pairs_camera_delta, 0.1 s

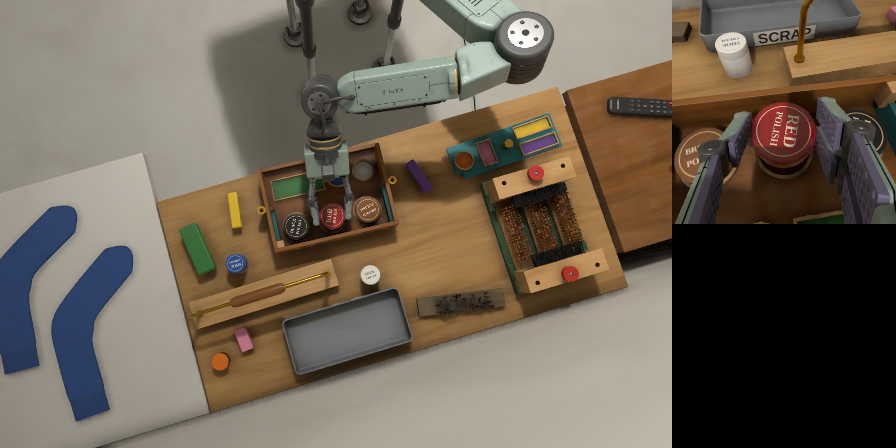R -9 -26 1054, 7 84 53, -100 9 0, 53. Base. Camera 1923, 0 -11 -99

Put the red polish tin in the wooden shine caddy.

position x=+0 y=+2 z=+24 grip=-8 | base forward=+0 left=+0 turn_left=+0.0
